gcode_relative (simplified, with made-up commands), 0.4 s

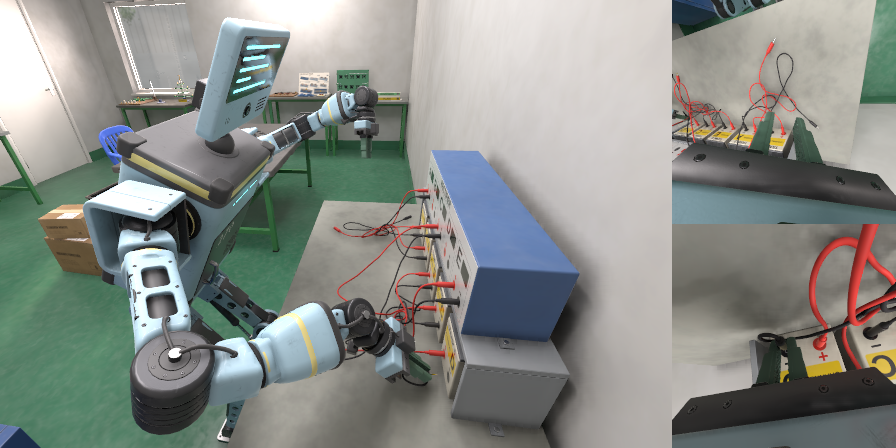R 640 -304 842, 73 2 -68, -1 100 1, 11. L 474 423 1070, 5 -34 -94, 38 88 -30, 28. Base. Camera 529 -728 1444, -13 85 -51, 99 14 -3

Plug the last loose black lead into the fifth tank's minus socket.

T1 G91 G1 X1.6 Y0.1 Z-0.3 A0.0 B0.0 C-0.2 S0.0
